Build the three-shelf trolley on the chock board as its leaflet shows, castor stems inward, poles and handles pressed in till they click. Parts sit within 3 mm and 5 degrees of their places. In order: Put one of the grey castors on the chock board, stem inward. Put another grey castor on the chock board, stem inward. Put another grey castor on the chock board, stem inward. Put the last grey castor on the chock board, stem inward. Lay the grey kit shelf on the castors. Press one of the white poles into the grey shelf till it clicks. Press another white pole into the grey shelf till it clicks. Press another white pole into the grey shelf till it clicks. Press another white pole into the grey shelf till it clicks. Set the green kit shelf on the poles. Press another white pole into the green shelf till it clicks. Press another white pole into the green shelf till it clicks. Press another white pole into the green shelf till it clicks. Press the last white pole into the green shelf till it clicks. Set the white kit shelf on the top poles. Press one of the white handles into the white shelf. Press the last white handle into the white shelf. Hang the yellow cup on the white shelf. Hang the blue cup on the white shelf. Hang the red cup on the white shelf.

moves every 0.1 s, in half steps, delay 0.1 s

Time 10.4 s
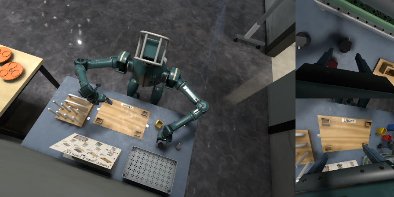C565 R444763354530595502595470494110e400737417 L562819295496597474401500514070e623748349

hold
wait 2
L500516496
L501534489
L500550487
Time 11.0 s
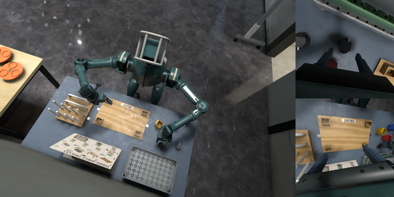C565 R444763354530595502595470494110e400737417 L562823293496597474401500515070e623749348

L499552486
L497546489
L498532492
L500516496
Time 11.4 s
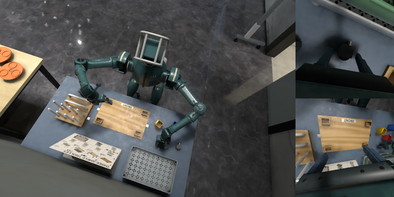C565 R444763354530595502595470494110e400737417 L561832291496597474401500514070e620753346

hold
L500500500
hold
L500500500500500500460
L500500500500500500460
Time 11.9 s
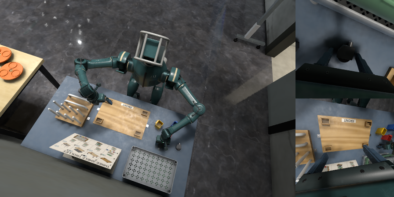C565 R444763354530595502595470494110e400737417 L561833291496597474401500515067e620753346

L500500500500500500460
L500500500500500500460
L500500500500500500460
L500500500500500500490
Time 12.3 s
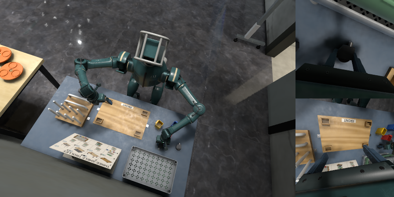C565 R444763354530595502595470494110e400737417 L561833291496597474401500515043e620753346

L500500500500500500490
L500500500500500500490
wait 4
R513502489500498496460 L500484500
R531506476502496492460 L497466501500502500500
R554510458503492486460 L489450503500510504500e508478506
R572512441503488481460 L480446512500520509500
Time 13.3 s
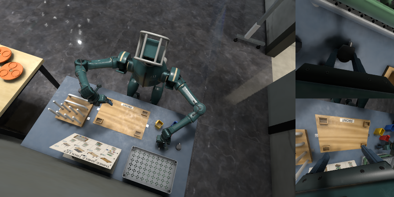C565 R449764350534594504594466496091e402737411 L561828291495596474401500516043e621751347

R587514431503488477468 L462444520498534517500
R595516424503486472500 L444444529494546524500
R598518423502486471500e561520419 L435442533488554527500
R598518423502488471500e568522423 L431442536485558528500
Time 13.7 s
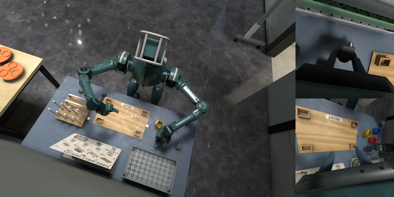C565 R468767335550586511586450504056e414741393 L551816296475593475411488543043e626749351

R598518423499488472500e578524426 L428442537480558530500
R598518423499488472500 L428444537476556532500
R597518425499490472500 L430444538471554532500
R596520431499492472500 L432442539468550530500e511508508
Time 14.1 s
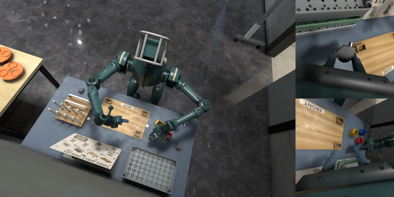C565 R489771318565574517573433511055e433747377 L536804304445580477441481578043e630751354

R582524448500494479500 L436448536466544530500e510504507
R567526468499496486500 L444454529467536528500
R549526485 L459466521474526520500
R532520499499500497500 L474476515482516513500
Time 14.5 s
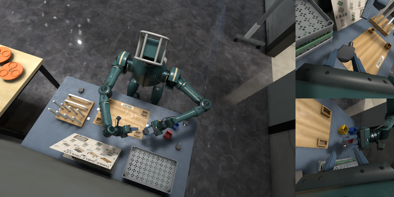C565 R506776309574564520563423514055e450752370 L523793310424562480470494595043e631753355

R514512503 L486490509492508507500
hold
R500500500 L500500500
hold
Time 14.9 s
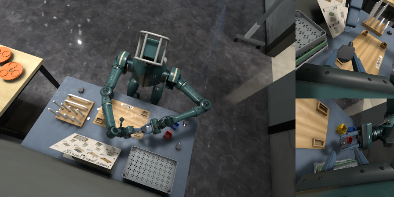C565 R509779309574564520562423515055e450753370 L520791312420557481475499597043e631754355

hold
hold
hold
R511512508498502504500
R524526515497504505500
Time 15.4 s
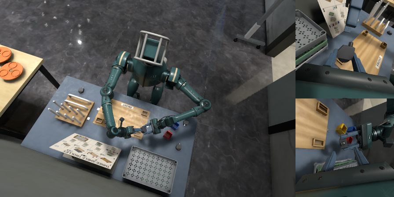C565 R510779310574565519563424515055e448753371 L520791312421558481475498597043e631754355

R534534516
R539536512499502502500e497512501
R536532510
R525524509
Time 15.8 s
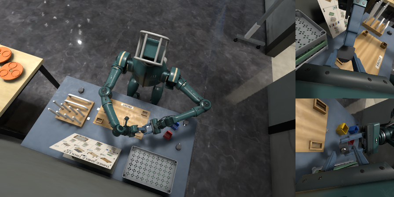C565 R517787312573566517565425514055e446756371 L520791312421558481475498597043e631753355

R513512505
hold
hold
R500500500
R500500500500500500460
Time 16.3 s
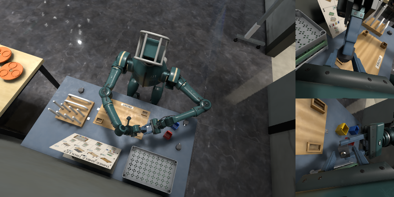C565 R519788313573566517565425514055e446757371 L520791312421558481475498597043e631753355

R500500500500500500460
R500500500500500500460
R500500500500500500460
R500500500500500500467
